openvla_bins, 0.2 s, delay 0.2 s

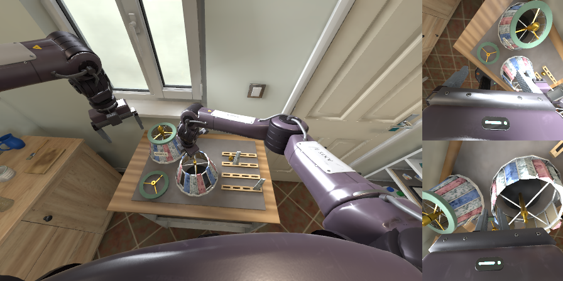R -122 58 714, -18 43 88, 63 74 -23, 20. L -332 -32 545, 0 63 78, 81 -45 37, 110. Base. Camera 807, 0 -62 -78

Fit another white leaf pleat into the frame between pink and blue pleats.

168 123 129 116 146 148 47 128 128 128 128 128 128 255 128 128 128
